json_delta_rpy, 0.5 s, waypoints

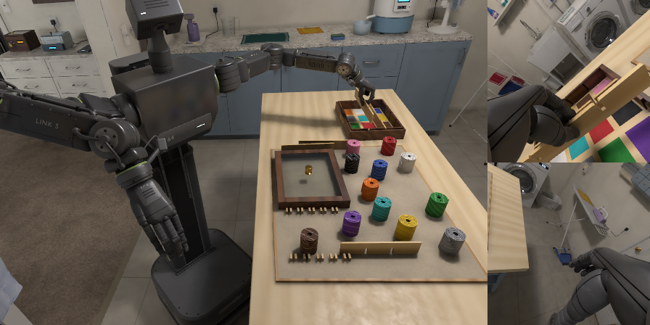R 502 -265 270, 0 0 -100, 100 0 0, 81, tips 13 -10 103, 18 89 104, 3 90 105, -11 90 102, -24 88 86. L 301 749 115, -2 5 -100, -63 -78 -3, 0, tips 12 -33 105, 21 -45 106, 5 -46 105, -9 -36 47, -18 -35 43. Base. Camera 927 -396 723, -64 49 -59, 64 76 -7

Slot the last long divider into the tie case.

{"right": {"position": {"x": 0.3, "y": -0.1, "z": -0.1}}, "left": {"position": {"x": -12.4, "y": 10.4, "z": -20.2}, "rotation": {"roll": 0.6, "pitch": 0.1, "yaw": 0.5}, "grip": 0.00, "thumb": {"thumb_x": 2.7, "thumb_y": -12.2, "thumb_z": -4.1}, "index": {"index_x": -2.1, "index_y": 7.1, "index_z": -2.5}, "middle": {"middle_x": -0.4, "middle_y": 5.8, "middle_z": -2.9}, "ring": {"ring_x": -0.3, "ring_y": 0.6, "ring_z": 0.5}, "little": {"little_x": 0.5, "little_y": 0.5, "little_z": 0.5}}}
